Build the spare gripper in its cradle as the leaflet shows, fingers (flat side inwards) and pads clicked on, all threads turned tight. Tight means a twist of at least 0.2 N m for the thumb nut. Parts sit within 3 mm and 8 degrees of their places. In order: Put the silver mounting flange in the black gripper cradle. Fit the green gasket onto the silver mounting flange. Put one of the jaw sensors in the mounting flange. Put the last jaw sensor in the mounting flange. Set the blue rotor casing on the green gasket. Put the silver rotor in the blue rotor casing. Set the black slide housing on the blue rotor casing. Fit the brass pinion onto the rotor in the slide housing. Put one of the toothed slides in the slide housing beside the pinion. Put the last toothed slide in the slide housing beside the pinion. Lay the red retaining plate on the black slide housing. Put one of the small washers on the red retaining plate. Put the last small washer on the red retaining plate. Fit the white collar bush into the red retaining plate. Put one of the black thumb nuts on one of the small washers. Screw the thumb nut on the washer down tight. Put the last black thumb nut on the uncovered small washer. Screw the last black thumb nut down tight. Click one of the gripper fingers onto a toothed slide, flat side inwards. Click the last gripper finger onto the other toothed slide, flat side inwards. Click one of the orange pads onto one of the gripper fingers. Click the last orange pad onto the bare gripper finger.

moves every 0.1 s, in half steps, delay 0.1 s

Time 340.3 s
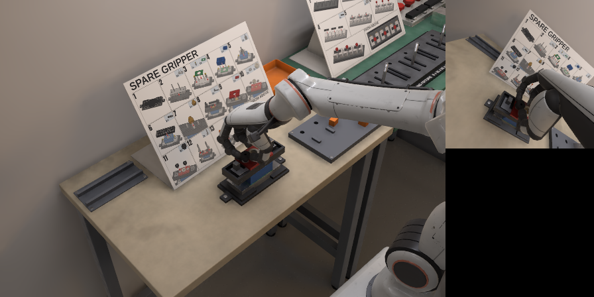C542 R505712478499600501433499574003t514548654i534583656m509563599r486559588l469557580e612632395

Rt510505497i495495497
Rt509506497i496494497
Rt506506498
Rt504503499i499497499
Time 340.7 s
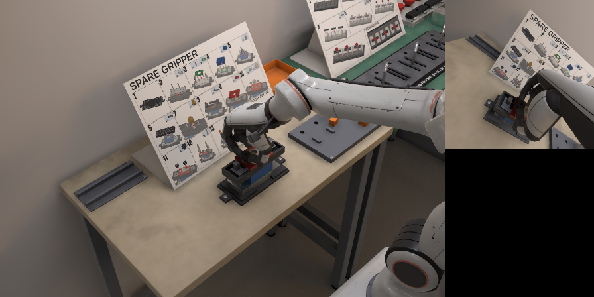C542 R505712478499600501433499574007t520545654i527585656m509563599r486559588l469557580e612632395

Rt503498500i500503500
Rt503495500i500506500
hold
hold
